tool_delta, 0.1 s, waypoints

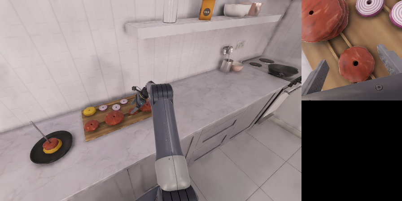R -138 636 691, -64 77 -8, -12 1 99, 89. Base. Camera 701, 0 63 77, 100 0 0

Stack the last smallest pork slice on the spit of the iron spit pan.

R482501521499500500500 B500501500
